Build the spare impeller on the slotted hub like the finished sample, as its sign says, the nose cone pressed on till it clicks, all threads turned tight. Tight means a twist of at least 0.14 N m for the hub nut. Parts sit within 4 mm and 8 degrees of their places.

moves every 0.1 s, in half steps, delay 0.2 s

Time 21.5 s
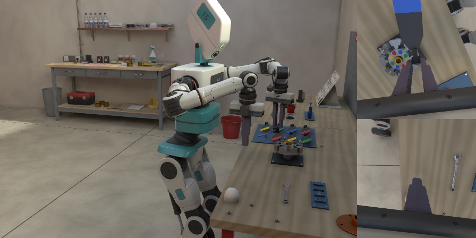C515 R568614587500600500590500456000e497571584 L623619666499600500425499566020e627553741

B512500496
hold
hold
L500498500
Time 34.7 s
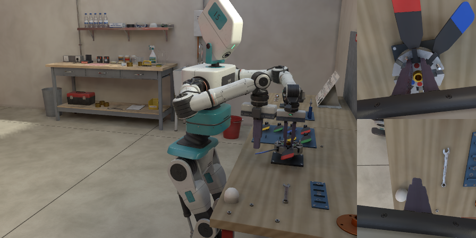C515 R576614581500600500589500454000e505571579 L630638652500600500405500532020e637563726

L500500500500500500507
hold
hold
hold
hold
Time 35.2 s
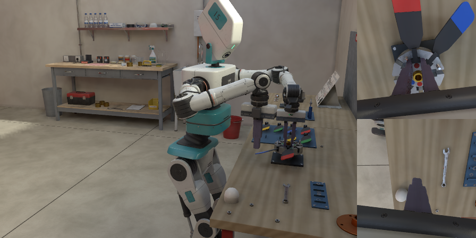C515 R576614581500600500589500454000e505571579 L630638652500600500405500532020e637563726

hold
hold
L500470502
L505442514500500500507
L520448553
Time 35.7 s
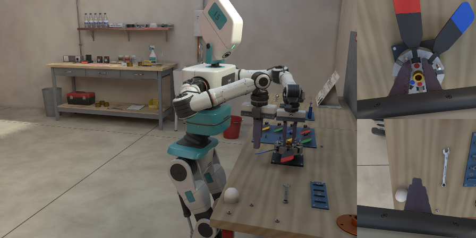C515 R576614581500600500589500454000e505571579 L630638652500600500405500532027e637563726

L533474594
L540494616
L542504619
L542510619
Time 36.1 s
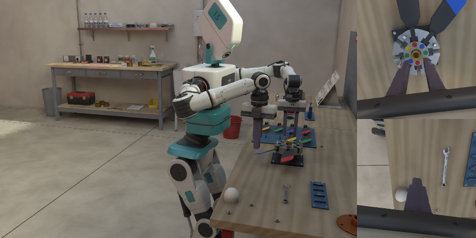C515 R576614581500600500589500454000e505571579 L636629666500600500405500532034e641557738

L540510620e508500616
L540512620e498500614
L542510617
L542512619
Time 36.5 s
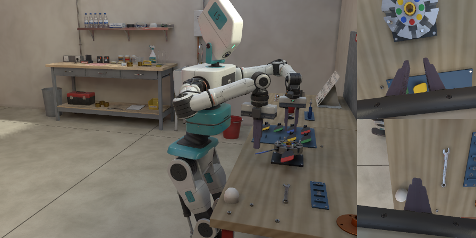C515 R576614581500600500589500454000e505571579 L645630692500600499405500532034e646558764

L542510617
L540510618
L540510618
L540512618
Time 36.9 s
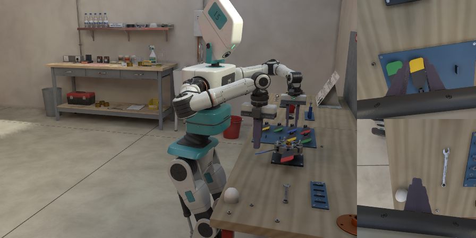C515 R576614581500600500589500454000e505571579 L654633718500600499405500532034e642560789

L540516618e449510580
L540528612
L537540600
L523554567
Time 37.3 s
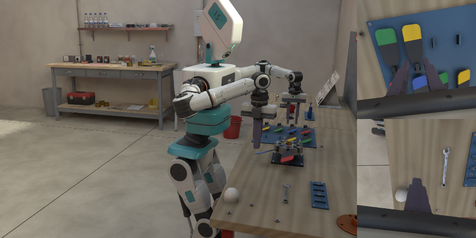C515 R576614581500600500589500454000e505571579 L663636744500600499405500532034e632564809

L510558529
L503536508
hold
L500500498
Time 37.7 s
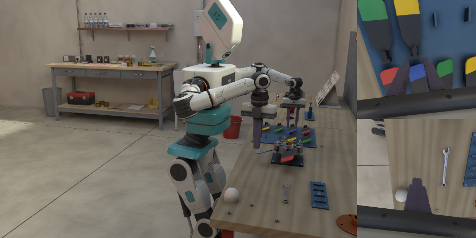C515 R576614581500600500589500454000e505571579 L668647756499600500405499532034e626568817

hold
hold
hold
L500512500
L500524500500498500500
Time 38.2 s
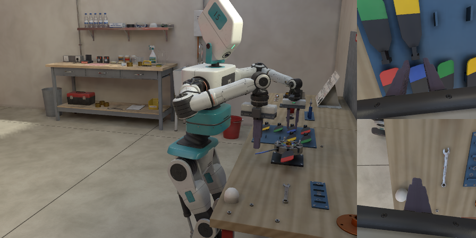C515 R576614581500600500589500454000e505571579 L668647756500600500405500532034e626568817

L502528500
L502524498
L500514500
L500504500
